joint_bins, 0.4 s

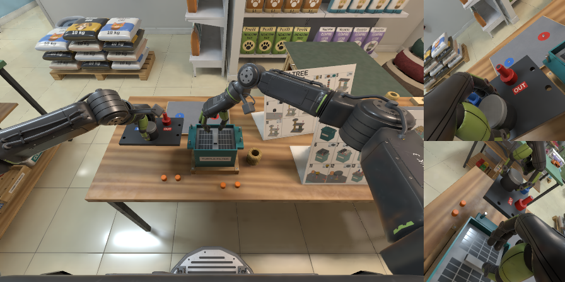R joints 78 22 -86 70 107 -60 -50, 532 -7 199, 0 -1 -100, 0 100 -1, 26, tips 15 26 124, 23 67 125, 6 67 125, -10 40 66, -22 39 60. L joints 66 54 -73 114 45 -73 61, 508 217 213, 0 -1 -100, -100 0 0, 43, tips 15 -15 125, 24 -73 125, 6 -73 126, -10 -43 56, -22 -42 50. Torso joints 470. Base. Head 0 52. Camera 100 3 681, 61 0 -79, 0 -100 0

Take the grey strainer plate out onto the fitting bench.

128 128 128 128 128 128 128 70 128 128 128 128 128 128 128 128 128 128 128 128 128 128 128 97 120 111 104 90 165 141 75 128 128 128 128 128 128 128 128 128 128 128 128 128 128 128 129 128 128 128 128 128
